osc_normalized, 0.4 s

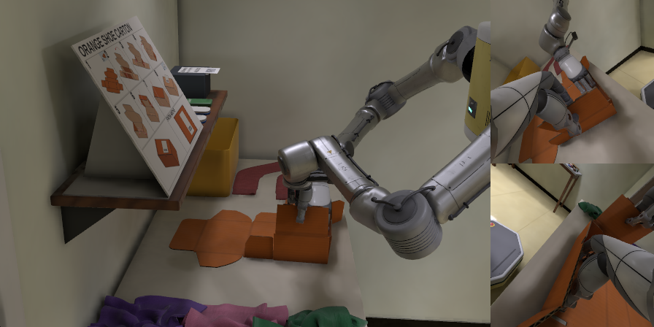R 458 -187 17, 2 2 -100, 9 100 2, 99, tips 9 -6 134, 25 109 136, 7 109 135, -11 109 131. L 530 -50 134, 0 -4 -100, 13 99 -4, 0, tips 16 -32 123, 21 -46 120, 7 -49 68, -11 -47 60. Base. Camera 673 1338 803, 0 -94 -35, -100 -1 1

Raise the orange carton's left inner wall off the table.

[-0.002, 0.001, 0.030, 0.000, 0.000, 0.000, -0.95, -0.006, -0.008, -0.007, 0.000, 0.000, 0.000, 0.000, 0.000, 0.000, 0.000, 0.000, 0.000, 0.004, 0.023, 0.079, 0.000, 0.000, 0.000, 0.97, -0.004, 0.039, 0.010, -0.007, -0.032, 0.017, 0.000, 0.000, 0.000, 0.000, 0.000, 0.000, 0.000, 0.000, 0.000]
